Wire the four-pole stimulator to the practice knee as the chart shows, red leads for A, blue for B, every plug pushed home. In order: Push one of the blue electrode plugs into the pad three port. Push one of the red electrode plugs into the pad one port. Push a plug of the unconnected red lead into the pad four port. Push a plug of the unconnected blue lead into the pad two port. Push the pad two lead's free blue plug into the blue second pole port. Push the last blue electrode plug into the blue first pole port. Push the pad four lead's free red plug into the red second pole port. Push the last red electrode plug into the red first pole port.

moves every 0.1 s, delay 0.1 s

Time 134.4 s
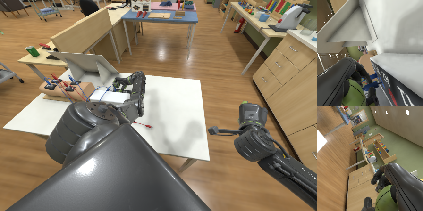C552 R589601309554578532521451585019t517524607i517570607m506544574r490541565l479539560e611582217 L420643391433543440566498425002t519468608i519446610m507455562r490457556l478458551e470608326 E545552

L500501497t500489493i504516489
L500503496t500488492i504517488
L501505496t500486491i504519486
L501506497t501483489i505521484
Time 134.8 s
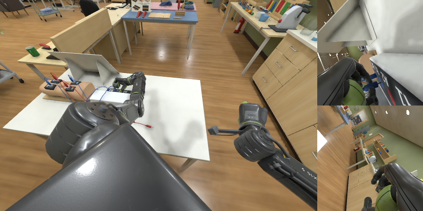C552 R589601309554578532521451585019t517524607i517570607m506544574r490541565l479539560e611582217 L420644391433543440566498425002t519467607i519446610m507455562r490457556l478458551e470608326 E545552

L501505497t501481488i505523482
L502505497t502479486i506524480
L502506497t502477484i507526477
hold
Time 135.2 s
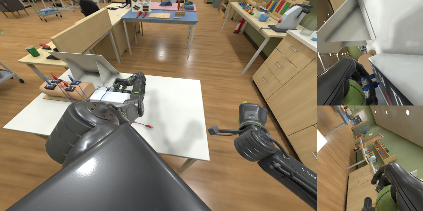C552 R589601310554578532521451585019t517524607i517570607m506544574r490541565l479539560e611582218 L420644391433543440566499425002t518467607i519446610m507455562r490457556l478458551e470608327 E545552

L502505497
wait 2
L502506497
L502507496
L502508496
